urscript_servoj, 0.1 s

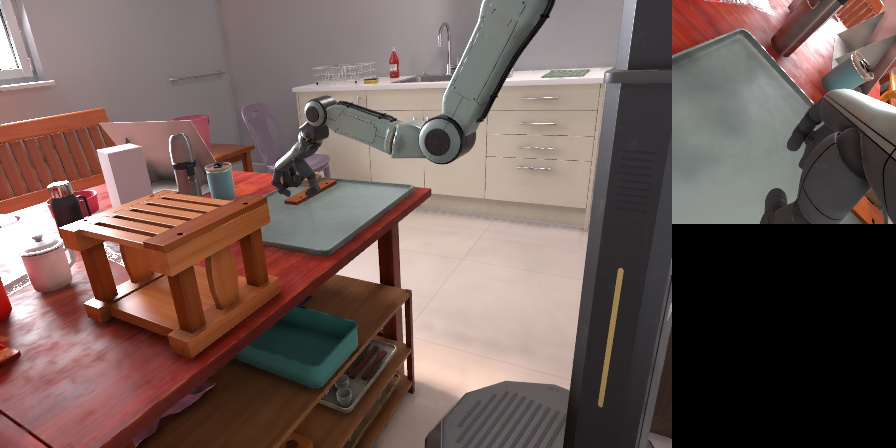R joints -6 20 85 -2 -71 -12, 700 70 72, -2 -15 -99, 96 26 -6, 32, tips 21 21 132, 21 92 133, 8 52 90, -13 49 80. Torso joints 651. Base. Camera -260 901 469, 66 -66 -36, -73 -68 -9
servoj([-0.1066, 0.3529, 1.4796, -0.0300, -1.2352, -0.2043])
rq_move(184)
set_thumb([0.021, 0.021, 0.132])
set_index([0.021, 0.092, 0.133])
set_middle([0.008, 0.052, 0.090])
set_ring([-0.013, 0.049, 0.080])
set_torso([0.651])
set_base([0.000, 0.000, 0.0000])

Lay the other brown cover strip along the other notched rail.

servoj([-0.1059, 0.3618, 1.4592, -0.0294, -1.2274, -0.2044])
set_base([0.022, 0.000, 0.0000])
